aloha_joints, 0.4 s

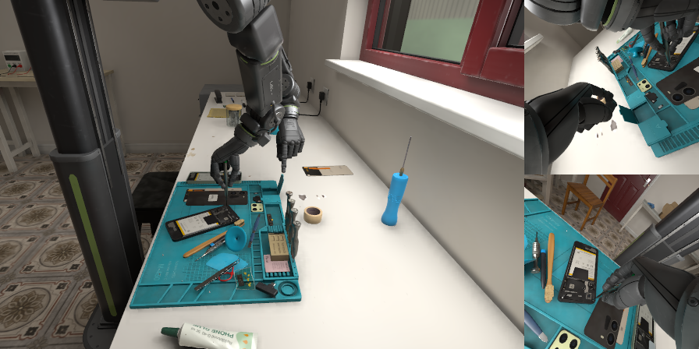R joints 60 25 -125 82 100 -61 -126, 282 -162 829, 2 -5 -100, -100 0 -2, 3, tips 12 32 104, 20 47 106, 5 48 105, -8 34 52, -18 34 47. L joints 61 4 -122 58 123 -17 -55, 434 -70 845, -6 0 -100, -13 99 1, 0, tips 28 -65 79, 24 -89 104, 5 -33 54, -8 -32 49, -18 -31 46. Torso joints 928. Base. Camera 324 -808 1180, 6 89 -45, 100 -6 2
[1.064, 0.074, -2.134, 1.007, 2.155, -0.300, -0.959, 0.00, 0.028, -0.065, 0.079, 0.024, -0.089, 0.104, 0.005, -0.033, 0.054, -0.008, -0.032, 0.049, -0.018, -0.031, 0.046, 1.056, 0.438, -2.189, 1.425, 1.748, -1.057, -2.198, 0.04, 0.012, 0.032, 0.104, 0.020, 0.047, 0.106, 0.005, 0.048, 0.105, -0.008, 0.034, 0.052, -0.018, 0.034, 0.047, 0.928, 0.000, 0.000, 0.000]

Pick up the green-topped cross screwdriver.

[1.064, 0.074, -2.133, 1.006, 2.155, -0.301, -0.960, 0.00, 0.028, -0.065, 0.079, 0.024, -0.092, 0.102, 0.005, -0.033, 0.054, -0.008, -0.032, 0.049, -0.018, -0.031, 0.046, 1.066, 0.447, -2.189, 1.446, 1.744, -1.060, -2.187, 0.00, 0.012, 0.036, 0.103, 0.020, 0.045, 0.106, 0.005, 0.046, 0.105, -0.008, 0.035, 0.052, -0.018, 0.034, 0.047, 0.928, 0.000, 0.000, 0.000]
